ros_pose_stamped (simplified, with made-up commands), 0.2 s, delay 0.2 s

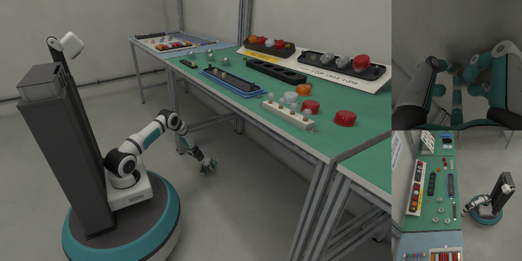R 665 244 14, 53 -18 -83, 6 98 -17, 22, tips 0 -13 142, 26 -8 109, 16 22 108, -9 14 149, -26 -8 108. Base. Camera 109 -882 1167, 31 79 -53, 92 -39 -6
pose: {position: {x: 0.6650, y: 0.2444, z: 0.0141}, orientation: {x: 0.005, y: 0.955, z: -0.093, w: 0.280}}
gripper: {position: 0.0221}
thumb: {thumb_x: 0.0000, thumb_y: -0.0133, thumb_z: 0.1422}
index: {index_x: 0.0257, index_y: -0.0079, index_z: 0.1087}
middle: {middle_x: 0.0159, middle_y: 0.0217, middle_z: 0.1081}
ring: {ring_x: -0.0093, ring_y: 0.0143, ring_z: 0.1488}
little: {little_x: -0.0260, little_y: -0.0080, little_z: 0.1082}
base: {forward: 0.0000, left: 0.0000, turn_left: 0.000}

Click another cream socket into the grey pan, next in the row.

pose: {position: {x: 0.6660, y: 0.2451, z: 0.0187}, orientation: {x: 0.004, y: 0.956, z: -0.093, w: 0.279}}
gripper: {position: 0.0073}
thumb: {thumb_x: 0.0000, thumb_y: -0.0095, thumb_z: 0.1389}
index: {index_x: 0.0258, index_y: -0.0079, index_z: 0.1086}
middle: {middle_x: 0.0156, middle_y: 0.0214, middle_z: 0.1082}
ring: {ring_x: -0.0078, ring_y: 0.0107, ring_z: 0.1475}
little: {little_x: -0.0261, little_y: -0.0080, little_z: 0.1081}
base: {forward: 0.0001, left: 0.0000, turn_left: 0.000}
